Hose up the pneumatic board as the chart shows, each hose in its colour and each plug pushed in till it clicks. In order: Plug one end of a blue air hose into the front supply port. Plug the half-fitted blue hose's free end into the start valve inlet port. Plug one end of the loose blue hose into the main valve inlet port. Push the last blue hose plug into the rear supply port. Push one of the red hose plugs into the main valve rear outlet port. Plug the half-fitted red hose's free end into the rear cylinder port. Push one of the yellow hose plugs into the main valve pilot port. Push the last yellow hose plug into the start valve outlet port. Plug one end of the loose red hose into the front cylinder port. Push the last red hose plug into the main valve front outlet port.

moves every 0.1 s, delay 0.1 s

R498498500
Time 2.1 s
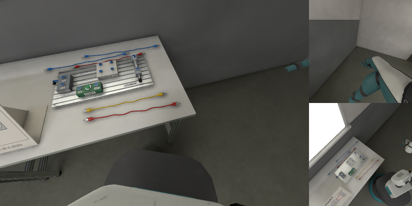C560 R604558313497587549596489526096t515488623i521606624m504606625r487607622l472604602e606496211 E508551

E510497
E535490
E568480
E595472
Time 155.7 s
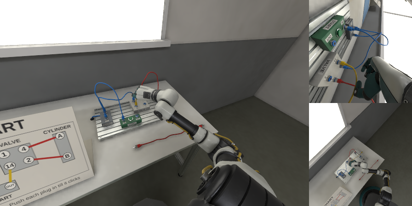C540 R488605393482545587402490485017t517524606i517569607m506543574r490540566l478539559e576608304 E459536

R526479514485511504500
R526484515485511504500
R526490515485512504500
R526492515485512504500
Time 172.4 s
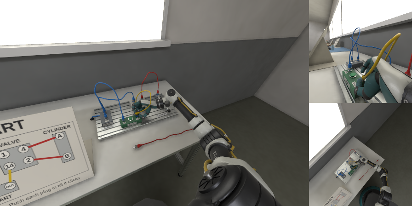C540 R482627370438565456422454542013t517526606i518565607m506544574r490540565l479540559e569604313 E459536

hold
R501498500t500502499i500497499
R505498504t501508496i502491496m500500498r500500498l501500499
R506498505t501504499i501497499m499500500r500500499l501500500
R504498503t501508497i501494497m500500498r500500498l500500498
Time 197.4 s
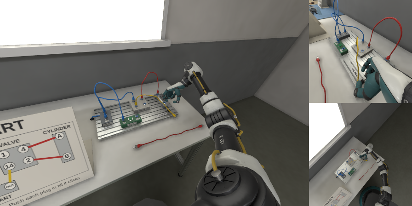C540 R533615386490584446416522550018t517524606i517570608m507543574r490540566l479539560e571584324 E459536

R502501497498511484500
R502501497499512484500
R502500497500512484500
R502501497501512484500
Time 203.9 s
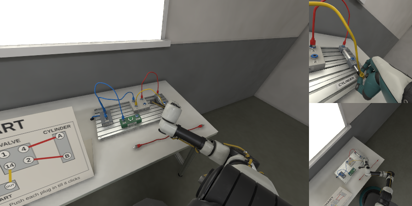C540 R530629382491594533545474586001t518535605i519559608m507544566r490540559l479540553e586607296 E459536

R464490494497486516500t502514492i503485490r499501499
R464490493497486516500t502516492i504483489m500501499
R464490492498487516500t502518490i504481487r499501499
R465490492498487516500t503519490r500502499
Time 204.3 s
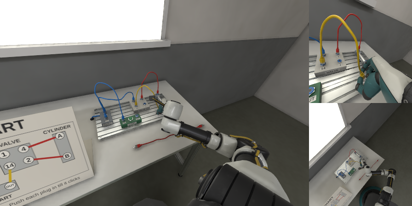C540 R513624379463590525530486594001t518536604i519558607m507545563r490541557l478542551e591597300 E459536

R465490492498488516500t503520489i504480486
R466490491498488516500t502518489i503485490
R466490491498489516500
R468491491498490515500i503484490
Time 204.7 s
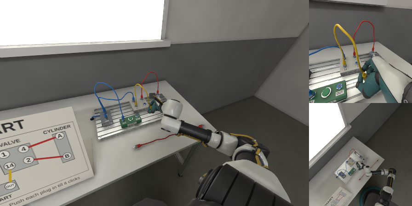C540 R498621376441579514515494599000t519540604i520551605m506546561r490543556l478542551e590597300 E459536

R470493491498491513500t502520487i504483488
R474494491499492512500
R479498492499493510500t503521485i504482486
R484502494499495508500t503521485
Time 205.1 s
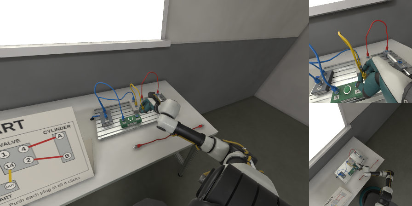C540 R487618372427569505504498600000t518540605i520550606m506545561r490543556l478542551e584607298 E459536

R490507496499496507500i505481485
R496510497499497505500t503522484
R499509498
R499503499500499501500
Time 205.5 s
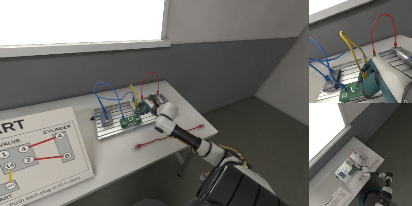C540 R482620370420559498497500600000t518541606i519550607m507545562r490543556l478542551e581612295 E459536

hold
hold
hold
R497499498
R493500497
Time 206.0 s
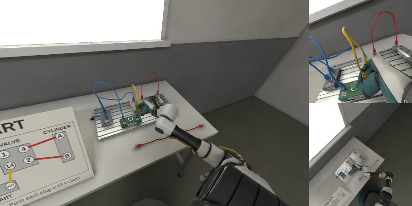C540 R481621370419559497496500600000t518541606i519550607m507545562r490543556l478542551e580613294 E459536

R492501497
R493501498
R496500499
hold
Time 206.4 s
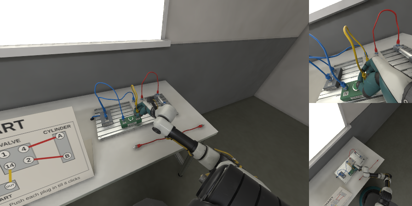C540 R479622370419559497496500600000t518541606i519550607m507545562r490543556l478542551e576617293 E459536

hold
hold
R498499498
R497499498
R498499498
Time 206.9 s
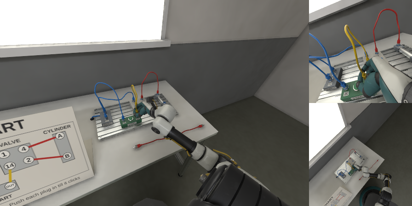C540 R478622370419559497496500600000t518541606i519550607m507545562r490543556l478542551e575618292 E459536

R499500499
R500502499
R500502499
R500502499
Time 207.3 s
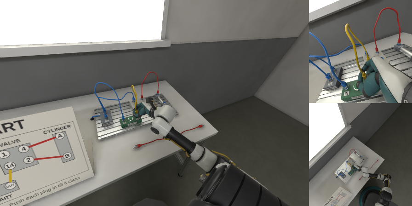C540 R478623370419559497496500600000t518541606i519550607m507545562r490543556l478542551e574619292 E459536

R500501499t503522484
R500502499
R500502499
R500502499
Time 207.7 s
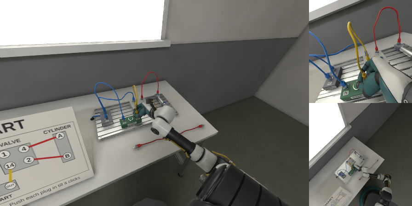C540 R478624370419559497496500600000t518541606i519550607m507545562r490543556l478542551e574619291 E459536

hold
hold
hold
hold
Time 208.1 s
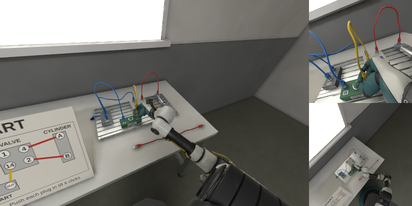C540 R478624370419559497496500600000t518541606i519550607m507545562r490543556l478542551e574619291 E459536

hold
hold
R500500500499500503500
R501500500497500506500
R502501500
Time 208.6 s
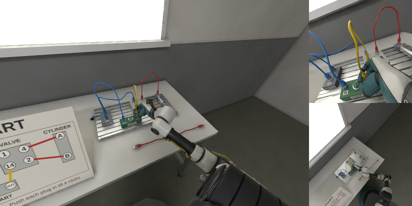C540 R478624370418558497496500600000t518541606i519550607m507545562r490543556l478542551e574619291 E459536

R501502500
R499503499
hold
R499501499
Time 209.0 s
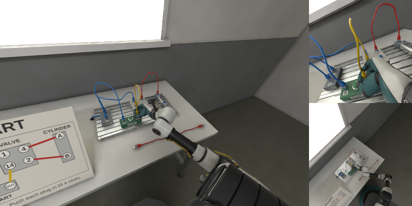C540 R479625370416554496496502600000t518541606i519550607m507545562r490543556l478542551e576618291 E459536

hold
hold
hold
hold
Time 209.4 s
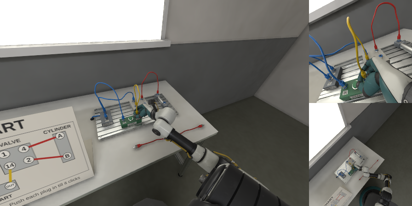C540 R479626370416554496496502600000t518541606i519550607m507545562r490543556l478542551e575618291 E459536

hold
hold
R500499499500500501500t502520485i504483486m500500502r500500501
Rt501511492i502492493m500500504r500499502l500500502
Rt500499498i500503499m500498510r500499505l501497505
